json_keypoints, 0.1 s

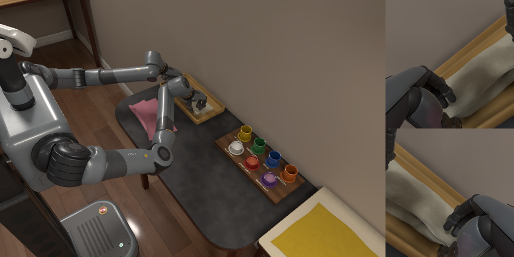R 692 27 29, 0 0 -100, 100 2 0, 27, tips 17 25 123, 25 69 125, 6 68 125, -13 40 66. L 690 205 31, 1 0 -100, -100 -2 -1, 26, tips 17 -26 123, 25 -68 125, 6 -68 125, -13 -40 67. Base. Camera 78 -755 965, 42 53 -74, 82 -58 4
{"right": {"points": [691.6, 26.5, 149.2, 668.7, 26.5, 29.1, 715.5, 27.4, 29.3], "thumb": [16.9, 25.2, 123.2], "index": [25.5, 68.7, 124.6], "middle": [5.6, 68.3, 124.7], "ring": [-13.1, 39.7, 66.1]}, "left": {"points": [689.2, 205.1, 150.7, 667.2, 204.7, 30.5, 713.3, 205.5, 30.9], "thumb": [17.0, -25.6, 123.3], "index": [25.4, -68.3, 125.0], "middle": [5.6, -68.2, 124.6], "ring": [-13.1, -40.5, 66.7]}, "base": [0.0, 0.0, 0.000]}

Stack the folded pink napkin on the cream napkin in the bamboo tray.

{"right": {"points": [691.8, 26.6, 150.0, 668.9, 26.5, 29.9, 715.7, 27.5, 30.1], "thumb": [16.9, 25.5, 123.2], "index": [25.5, 67.7, 124.7], "middle": [5.6, 68.4, 124.4], "ring": [-13.3, 39.7, 66.0]}, "left": {"points": [689.2, 205.0, 150.8, 667.3, 204.5, 30.5, 713.5, 205.4, 31.0], "thumb": [17.1, -24.7, 123.5], "index": [25.0, -68.1, 125.0], "middle": [5.6, -68.6, 124.6], "ring": [-13.3, -40.3, 66.1]}}
